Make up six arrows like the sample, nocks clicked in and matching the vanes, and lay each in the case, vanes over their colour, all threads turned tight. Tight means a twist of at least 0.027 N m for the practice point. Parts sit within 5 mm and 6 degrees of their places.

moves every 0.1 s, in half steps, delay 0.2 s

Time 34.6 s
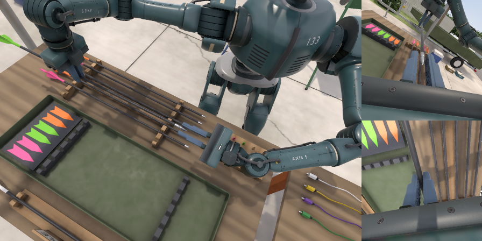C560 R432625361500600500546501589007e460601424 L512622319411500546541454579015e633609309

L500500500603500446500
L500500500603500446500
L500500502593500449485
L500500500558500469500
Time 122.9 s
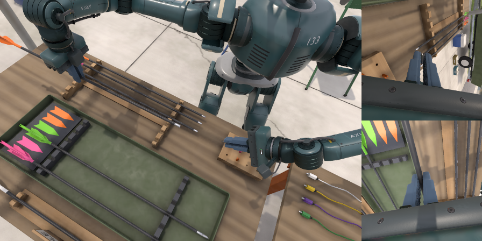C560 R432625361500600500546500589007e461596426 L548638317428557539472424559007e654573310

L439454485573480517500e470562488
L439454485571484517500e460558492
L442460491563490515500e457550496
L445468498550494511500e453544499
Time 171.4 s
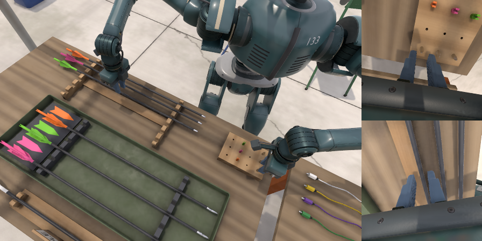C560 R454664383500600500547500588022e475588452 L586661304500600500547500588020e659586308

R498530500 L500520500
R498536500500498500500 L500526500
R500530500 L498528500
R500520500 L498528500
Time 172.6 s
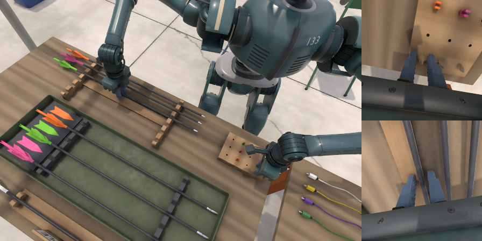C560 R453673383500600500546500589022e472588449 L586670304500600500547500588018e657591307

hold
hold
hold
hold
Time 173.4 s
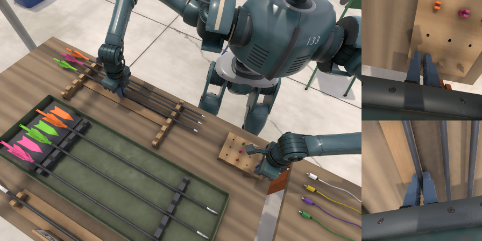C560 R453673383500600500546500589007e472588449 L586670304500600500547500588007e657591307

R498462498e507502509 L500470500
R495450495e508504511 L498460500502496502500
R485438484e500504502 L486456502507486509500
R474430474 L472458504513476516500
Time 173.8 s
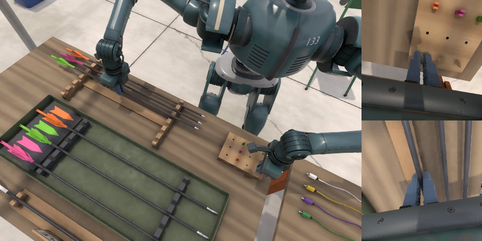C560 R453667383500600500546500589007e473588450 L586666304500600500546500589007e658589308

R462422461 L455460507520462525500
R454418452 L439464509529450534500
R452416451 L433464510536444535500
R452418451 L433462510541446532500e506500501
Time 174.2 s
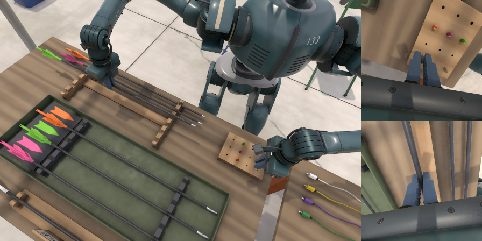C560 R446651376500600500546500589007e471588448 L578656306483598510525494597007e660588308

R452420453 L433460512547448531500e492458503
R455426458 L433460510549450529500e486450504
R467444469500500500500 L434458508553452526500e486472502
R479464479 L434458506559454525500e486498498
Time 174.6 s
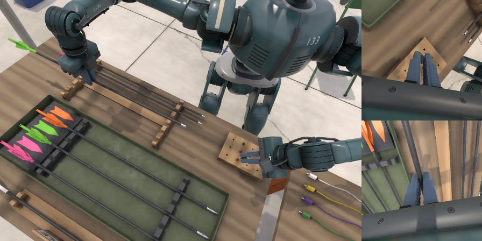C560 R436632365500600500546500589007e464590435 L563648308452584527489464593007e661587308

R490482489 L434456508562460523500e485514496
L436456508564464521500e485530494
L436454508568470520500e479538493
L438454507572474519500e475544494
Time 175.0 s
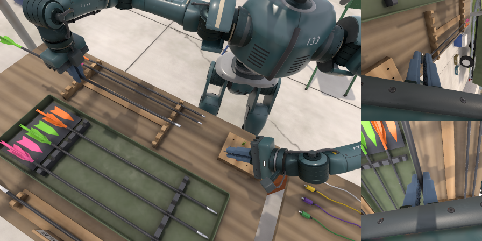C560 R432625361500600500546500589007e461592427 L548638309428558539472425560007e658584308

L440454507571480517500e467546495
L440454507573484517500e461548496
L441460509565488514500e455540499
L443468513552494510500e456526503
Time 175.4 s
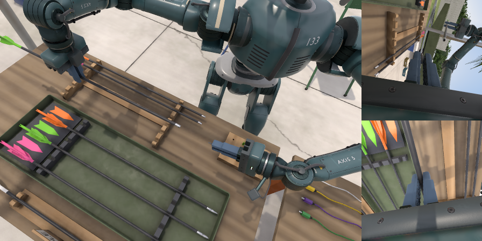C560 R432625361500600500546500589007e461592427 L534628311414523547478403506007e652593307

L446478518531498507500e450512504
L452490519515498504500e458502504
R500500500 L466498517e466496503
L477500512e480494503
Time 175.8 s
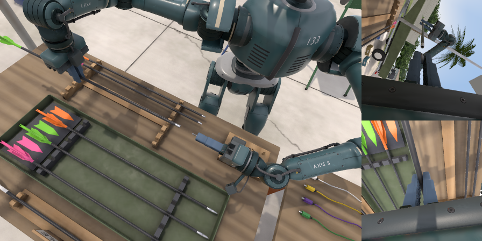C560 R432625361500600500546500589007e461592427 L522622314412501547485405473007e641599307

L491500505e490494502
L498500502
hold
hold
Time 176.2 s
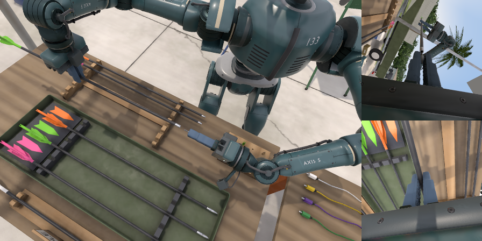C560 R432625361500600500546500589007e461592427 L518622316411500546485405472007e636598308

hold
L498500500
L494500503e492490501
L493500505e490490502
L495500505e492494499
L495500505e494494501
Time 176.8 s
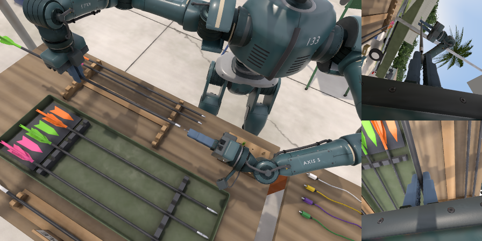C560 R432625361500600500546500589007e461592427 L517622316411500546485405472007e635597308

Re500498498 L495500505e490490502
L493500505e488492502
L490500503e486494502
Re500504500 L491500505e490494502
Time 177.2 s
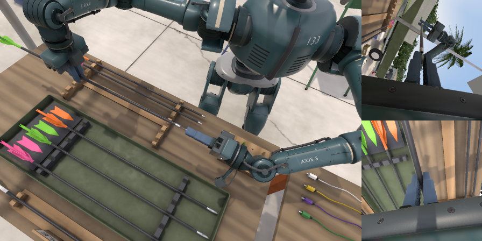C560 R432625361500600500546500589007e461592427 L516622317411500547485405472007e633595308

L493500505
L492502503
L492498503
L493500505
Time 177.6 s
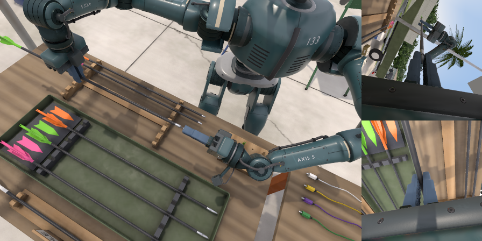C560 R432625361500600500546500589007e461592427 L514622318411500546485405472007e631595309

L494500503
L496500503
L498500502
hold
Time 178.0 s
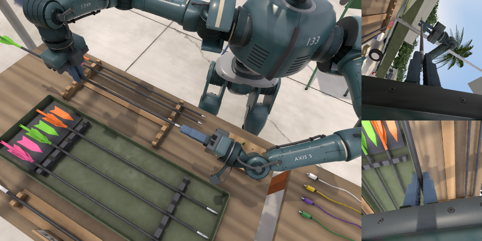C560 R432625361500600500546500589007e461592427 L513622319411500546485405472007e630595309

hold
L498500502457500525500
L498500502412500548500
L500500500397500554500
L500500500397500556500
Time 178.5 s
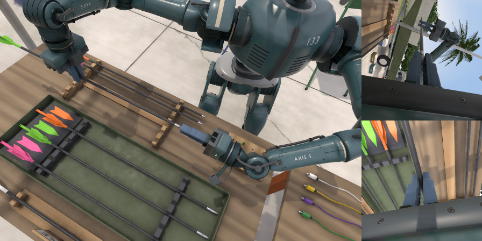C560 R432625362500600500546500589007e461592427 L512622319411500546497400495007e630596309

L498500500397500556500
L498500500397500554500
L498498502397500554500
L498500502397500556500
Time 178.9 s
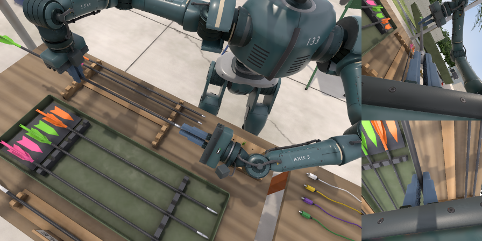C560 R432625361500600500547500588007e461592427 L512622319411500546534433566007e633604309

L498500500397500556500
L498500500397500556500
L500500502397500554500
L500500502397500554500
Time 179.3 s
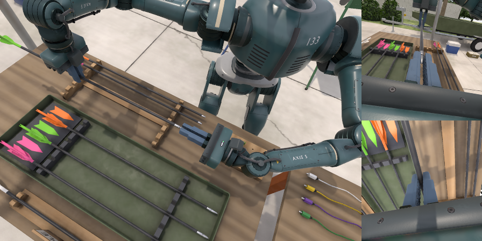C560 R432625361500600500547500588007e461592427 L512622319411500546546517587007e634612310

L498500500399500556500
L498500500397500556500
L498500500397500554500
L498500502399500554500
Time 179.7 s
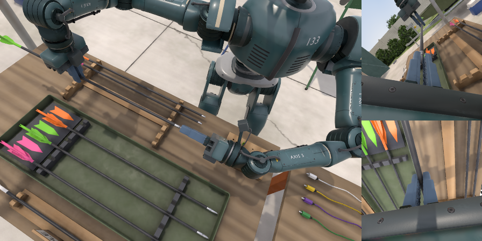C560 R432625361500600500547500588007e461592427 L512622319411500546522588543007e634620312

L498500502397500556500e494528513
L498500502397500556500
L498500500399500556500
L498500502399500556500
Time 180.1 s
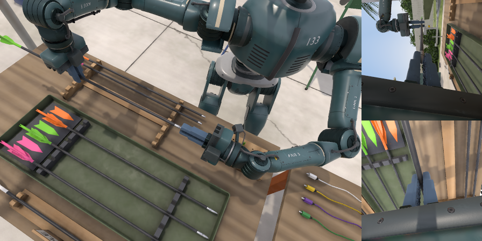C560 R432625361500600500547500588007e461592427 L512622319411500546482592465007e633627314

L498500502397500556500
L498498502397500554500
L498498502399500554500
L498500502399500556500
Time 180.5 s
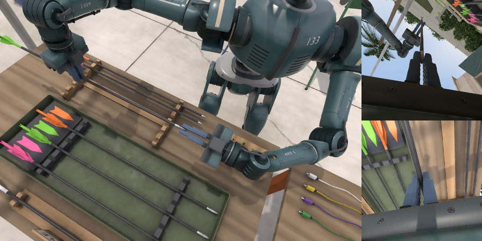C560 R432625361500600500547500588007e461592427 L512622319411500546456527415007e631634318

L498500502397500556500
L498500500397500554500
L498498500397500556500
L498500502397502556500
